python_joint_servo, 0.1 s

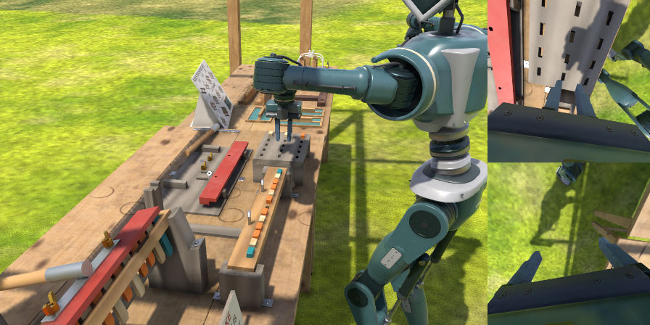R joints 109 98 -90 134 -79 106 -103, 266 -381 266, -1 0 -100, 64 77 -1, 110. L joints 101 46 -110 111 -87 76 2, 428 192 156, 0 0 -100, -87 -49 -1, 26. Torso joints 444. Base. Camera -401 1260 703, 62 -66 -43, -73 -68 -3
right.servo_j([1.904, 1.717, -1.571, 2.338, -1.371, 1.847, -1.800])
right.gripper.move(0.110)
left.servo_j([1.764, 0.809, -1.923, 1.930, -1.524, 1.329, 0.038])
left.gripper.move(0.026)
torso.move(0.444)
base.move(0.000, 0.000, 0.000)

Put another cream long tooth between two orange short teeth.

right.servo_j([1.904, 1.718, -1.572, 2.338, -1.372, 1.846, -1.801])
left.servo_j([1.728, 0.601, -1.887, 1.734, -1.486, 1.323, 0.049])
